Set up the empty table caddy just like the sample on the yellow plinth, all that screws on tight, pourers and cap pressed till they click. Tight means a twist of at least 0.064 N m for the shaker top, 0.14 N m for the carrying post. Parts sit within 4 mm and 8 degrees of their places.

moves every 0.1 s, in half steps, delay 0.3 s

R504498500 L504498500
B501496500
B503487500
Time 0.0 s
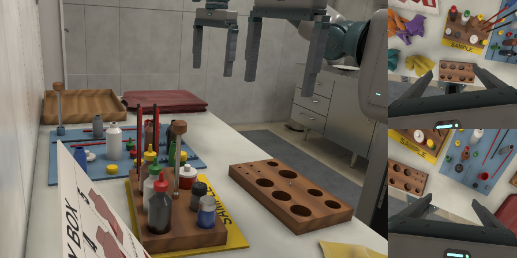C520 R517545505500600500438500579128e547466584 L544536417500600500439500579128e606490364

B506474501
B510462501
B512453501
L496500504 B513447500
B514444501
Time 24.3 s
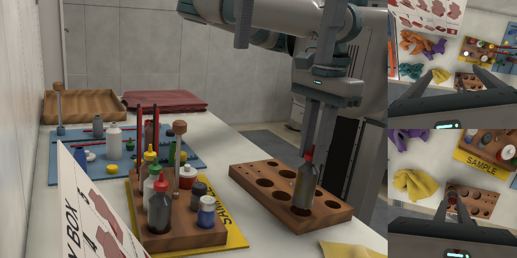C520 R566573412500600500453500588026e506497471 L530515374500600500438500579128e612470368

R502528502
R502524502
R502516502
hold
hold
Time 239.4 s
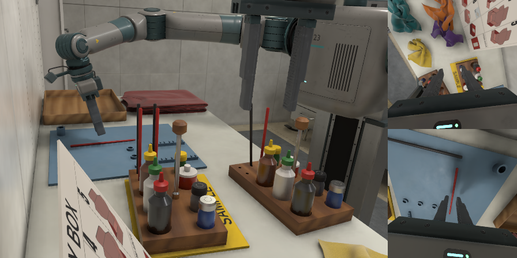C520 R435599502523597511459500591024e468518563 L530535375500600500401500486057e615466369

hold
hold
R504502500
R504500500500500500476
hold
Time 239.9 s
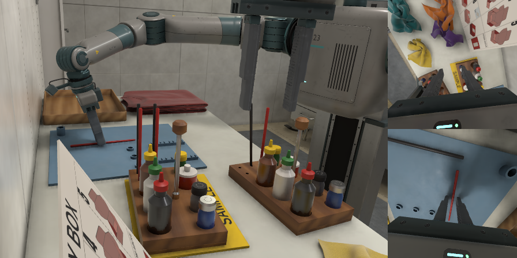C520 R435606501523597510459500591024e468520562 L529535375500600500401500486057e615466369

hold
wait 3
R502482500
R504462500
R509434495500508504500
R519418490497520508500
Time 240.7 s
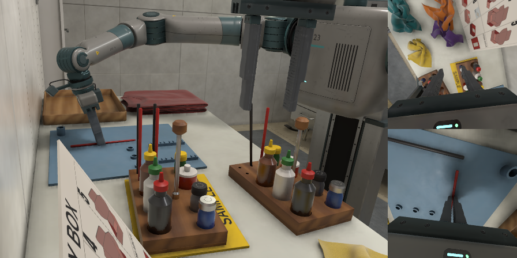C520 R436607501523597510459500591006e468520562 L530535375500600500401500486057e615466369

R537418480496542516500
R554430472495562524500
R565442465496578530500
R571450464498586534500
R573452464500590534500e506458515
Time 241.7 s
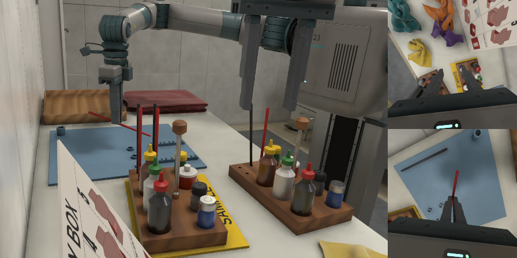C520 R452584492496600502531499595006e471505573 L530535375500600500401500486057e615466369

R592442473533604528500e502446347
R600440474538608523500e518426331
R606438474542608519500e535410329
R610436473545608513500e545414340
R612436471546608505500e543444360
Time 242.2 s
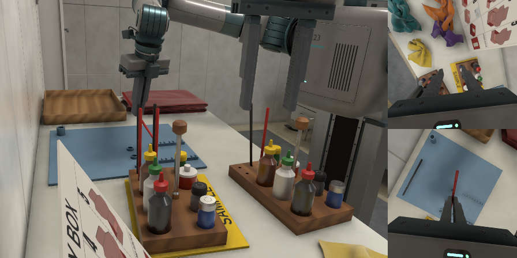C520 R469574486484595527585499553006e470494548 L530535375500600500401500486057e615466369

R615436467544608499500e536474387
R617436464543608491500e526496415
R620436460542608485500
R620434456539608478500
R621434452534608472500
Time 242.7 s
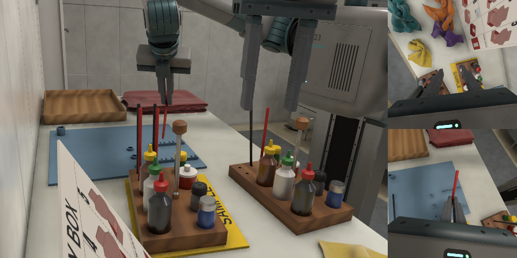C520 R492562480513581558598499479006e478482521 L530535375500600500401500486057e615466369

R619434448530608467500
R618440444525608463500
R612448439519606458500
R598468441513598459500
R583496445507588463500
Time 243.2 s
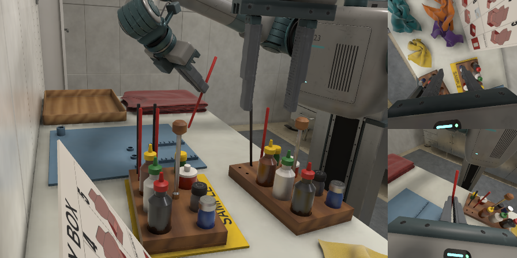C520 R516549470566560545557500418006e477484523 L530535375500600500401500486057e615466369

R570538452502578468500
R564578455499572472500
R557610461497566475500
R548624466494558479500
R535608476496542485500
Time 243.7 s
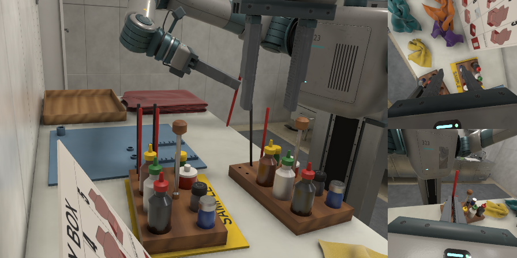C520 R534547459593537497497500400006e471494542 L530535375500600500401500486057e615466369

R522582488497526492500
R511548495
R506524499498506500500
hold
hold
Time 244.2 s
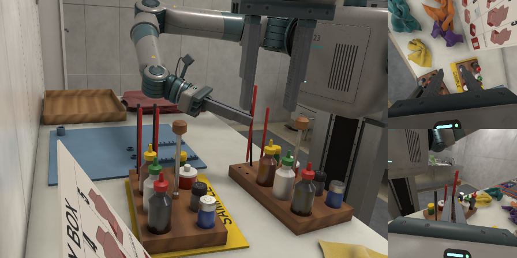C520 R542568453591524467466501406006e468513550 L530535375500600500401500486057e615466369

hold
hold
hold
hold
R502500502
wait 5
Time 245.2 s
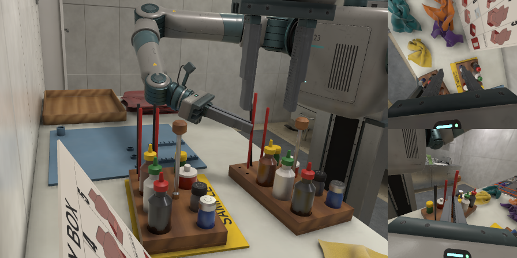C520 R542570453591524465464500407006e468514550 L530535375500600500401500486057e615466369

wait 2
R502506502
R502512502
R502520502
R502524502
R502526502e499512488
R502526500
R504524500
R504524500
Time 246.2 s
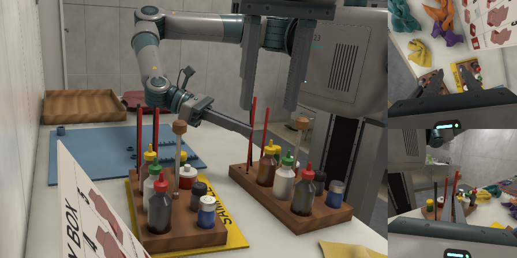C520 R542574453591524465464500407006e468517550 L530535375500600500401500486057e615466369

R504522500
R504522500
hold
hold
R502504500
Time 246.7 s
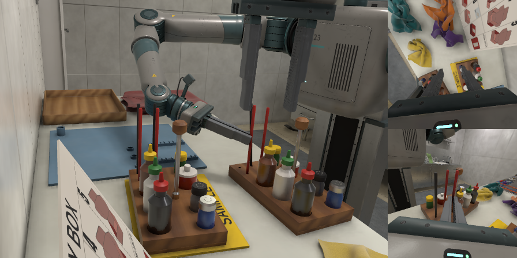C520 R542579453591524465464500407006e468519548 L530535375500600500401500486057e615466369

hold
hold
R502504500500500502514
R502504500500500502504
hold
hold
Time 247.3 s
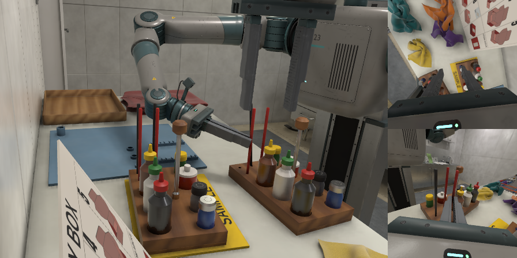C520 R542580453591523465464500407008e468520548 L530535375500600500401500486057e615466369

hold
hold
R502498500500500500515
R502498500
hold
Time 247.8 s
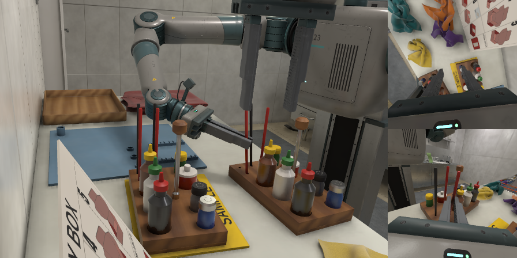C520 R543581453591524465464500407010e468520548 L530535375500600500401500486057e615466369

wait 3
R502490502
R502476502
R502448500
R502416500
R502386500
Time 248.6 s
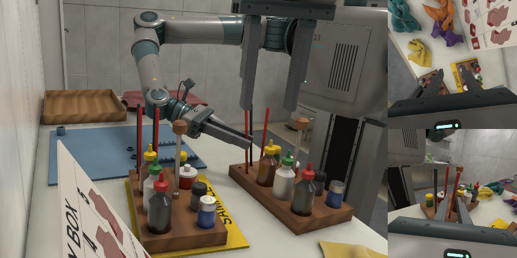C520 R543579453591524465464500407025e468519548 L530535375500600500401500486057e615466369

R502364502
R503360504502500502500
R503366506502502504500e511410524
R503394510505504511500
R504430519509508523500
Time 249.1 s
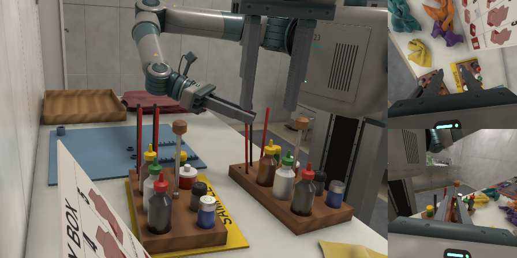C520 R542558453590524465464500407025e468506553 L530535375500600500401500486057e615466369

R504470535517514540500e531388544
R502498551527520558500e546366550
R499518556533524564500e558356541
R498530554531522562500e560364521
R497536544526518549500e548400502
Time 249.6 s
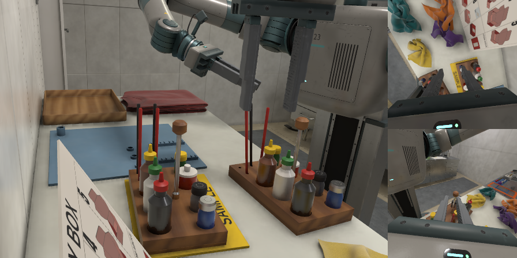C520 R543545457581545462458501409025e473484561 L530535375500600500401500486057e615466369

R496540530518512532500e525446491
R498536518512508520500e510480487
Re499498490
hold
hold
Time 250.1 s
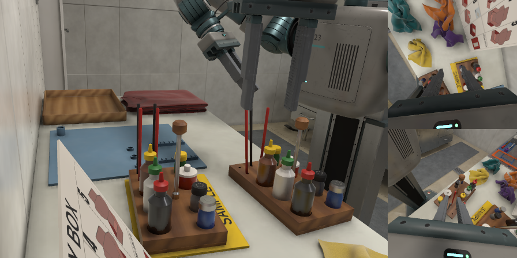C520 R542552465558573464447500415025e482465564 L530535375500600500401500486057e615466369

hold
hold
hold
hold
R504512500
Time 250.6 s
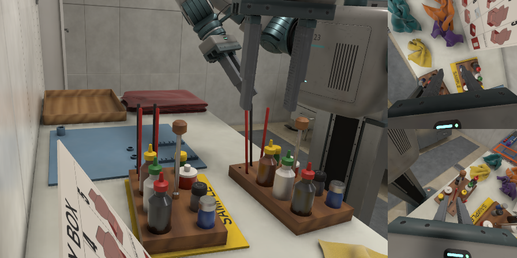C520 R542553466556575464446500416025e482465563 L530535375500600500401500486057e615466369

R506526501
R506542501
R504548500e478540481
R504548500
R504544502
R505528507
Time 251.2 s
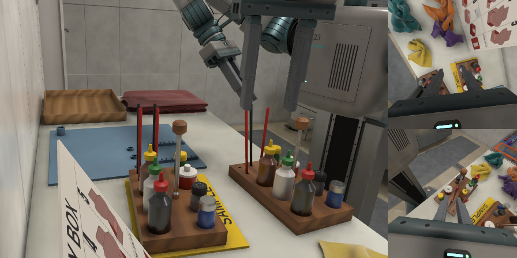C520 R542558466556574464446500416025e480468561 L530535375500600500401500486057e615466369

R507514509e492520501
R507504509e493516505
Re496512503
hold
hold
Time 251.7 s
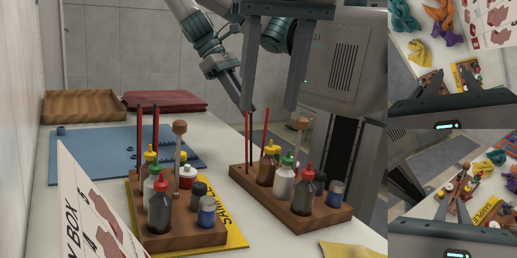C520 R543564467556574464446500416025e478472560 L530535375500600500401500486057e615466369

R502498502500500500475
hold
hold
hold
hold
hold
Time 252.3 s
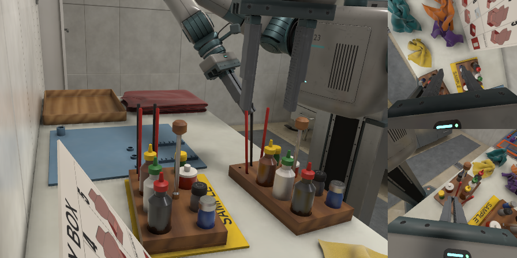C520 R543564467556574464446500416007e478473560 L530535375500600500401500486057e615466369

R504494500
R504492498
R508490497502500504500
R511494495503500506500
R513496493505500509500
R513498493505500509500
R513498493505500509500
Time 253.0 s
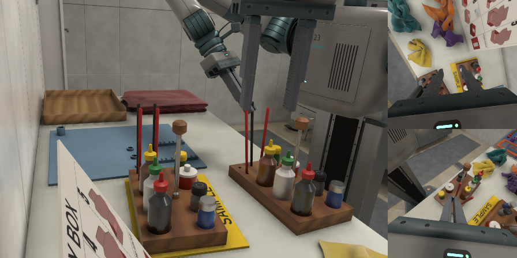C520 R544563467555576465446500416007e479470559 L530535375500600500401500486057e615466369

R515498494505500509500
R513498495
R513502495503500506500
R510506497
R508508497
